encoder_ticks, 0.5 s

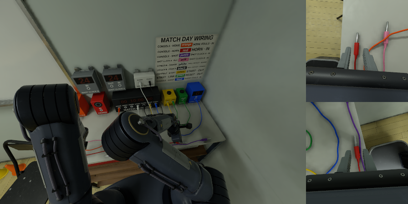R joints -67 69 -72 127 33 37 79, 329 -232 64, -8 -42 -90, -98 18 0, 26. L joints -31 40 -59 126 -32 18 103, 348 383 64, 1 43 -90, 100 -1 0, 27. Torso joints 572. Base. Camera 52 -12 726, 68 -11 -72, -16 -99 0
1291,2833,1228,3492,2426,2474,2948,26,1692,2507,1382,3478,1686,2256,3221,27,572,0,0,2048

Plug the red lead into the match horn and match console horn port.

1340,2853,1317,3502,2468,2372,2917,19,1748,2603,1413,3474,1708,2166,3243,21,572,0,0,2048
